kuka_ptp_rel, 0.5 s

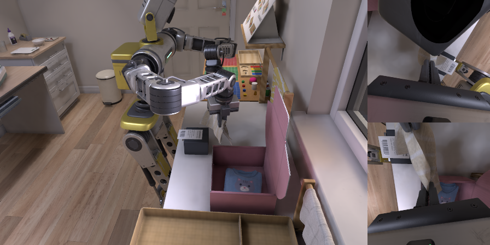R joints 106 56 -111 122 -79 73 -47, 357 -178 212, -5 15 -99, 94 34 0, 4. L joints 78 10 -76 114 77 -93 31, 319 -71 246, 8 -23 -97, -94 -34 1, 2. Torso joints 434. Base. Camera 433 -1069 810, -21 81 -55, 98 21 -6

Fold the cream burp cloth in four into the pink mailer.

R: GRIP(0.0)
L: GRIP(0.0)
SET_base({forward 0.0, left 0.0, turn_left -3.24})
